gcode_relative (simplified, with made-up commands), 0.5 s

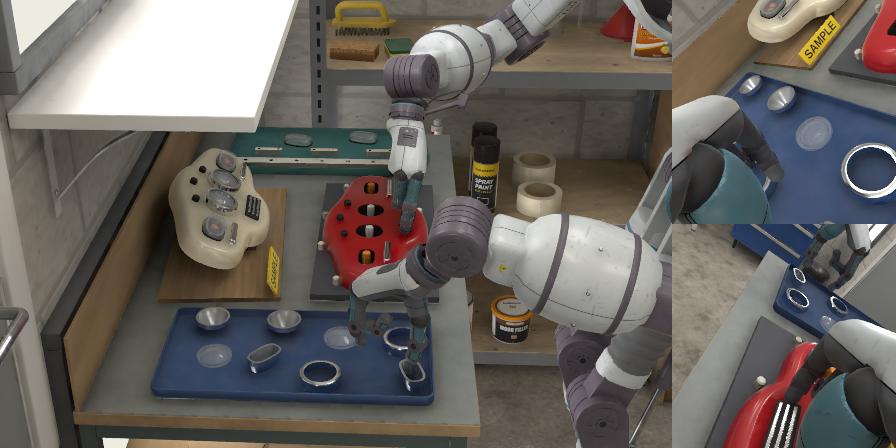R 423 -25 71, 4 1 -100, 12 99 1, 49, tips 21 9 153, 21 102 155, 9 54 84. L 457 386 68, -1 0 -100, -90 43 1, 41, tips 22 -16 153, 21 -100 155, 8 -54 93. Base. Camera 451 1592 925, 6 -88 -48, -100 -6 -1

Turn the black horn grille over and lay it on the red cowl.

T1 G91 G1 X-0.1 Y-0.1 Z4.6 A0.0 B0.0 C0.0 S34.3
T1 M100 (middle) 0.0 2.1 -4.6
T2 G91 G1 X0.0 Y0.0 Z0.0 A0.0 B0.0 C0.0 S41.5
